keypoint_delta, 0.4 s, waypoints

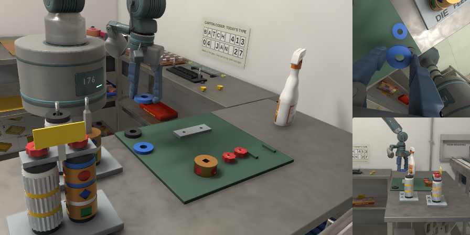R -94 319 866, -10 99 4, -96 -10 27, 55. Camera 477, 3 41 91, 100 -7 0

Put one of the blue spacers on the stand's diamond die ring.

R397424384478498486537501531
